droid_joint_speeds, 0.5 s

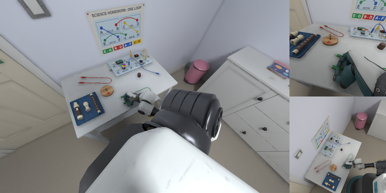R joints -29 21 128 15 -44 50, 341 -245 -3, 22 48 -85, 91 -42 0, 1, tips 18 34 106, 19 56 108, 6 43 73, -10 40 65, -22 40 59. Torso joints 278. Base. Head -52 57. Camera 74 -59 640, 26 -43 -86, -78 -62 7

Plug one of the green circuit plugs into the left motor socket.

[0.00, 0.00, 0.00, 0.00, 0.00, 0.00, 1.00, 0.000, 0.007, -0.002, 0.002, -0.006, -0.003, 0.000, 0.000, -0.008, 0.000, 0.000, -0.004, 0.003, 0.000, -0.005, 0.000, 0.000, 0.000, 0.000, 0.00, 0.00]
